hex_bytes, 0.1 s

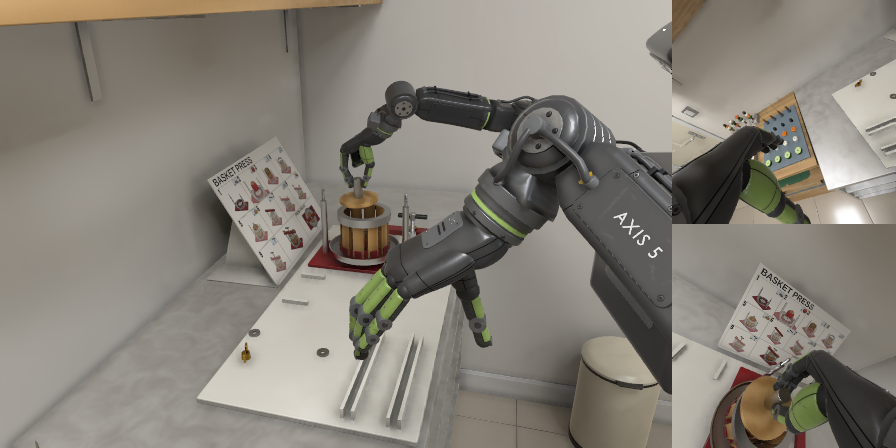R 36 395 1199, 0 100 0, -87 0 49, 14, tips 15 30 124, 24 59 126, 6 59 125, -10 43 56, -22 42 51. L 75 308 442, 0 100 1, 100 0 -9, 96, tips 15 12 123, 21 -106 124, 4 -106 125, -13 -107 122, -28 -104 102. Base. Camera 626, -1 39 92, 100 4 0

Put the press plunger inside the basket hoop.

7A37FC8487FE7FC824FFF800800800800800800800800800800800800800800800800800800800800800000800800800800800800800800800800800800800800800800800800
